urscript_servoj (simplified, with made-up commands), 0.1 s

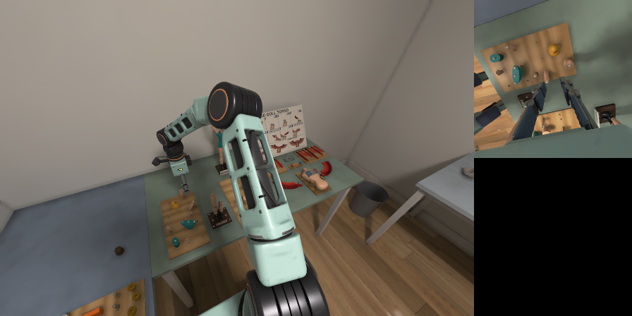R joints 12 50 33 86 -32 54 -59, 582 95 141, -1 -1 -100, 100 0 -1, 37. Torso joints 360. Base. Camera -3 100 766, 70 -32 -64, -41 -91 0
servoj([0.2056, 0.8670, 0.5808, 1.5076, -0.5515, 0.9481, -1.0260])
rq_move(187)
set_torso([0.360])
set_base([0.000, 0.000, 0.0000])

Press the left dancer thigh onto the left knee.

servoj([0.1453, 0.9727, 0.5596, 1.3480, -0.5703, 0.9777, -1.0368])
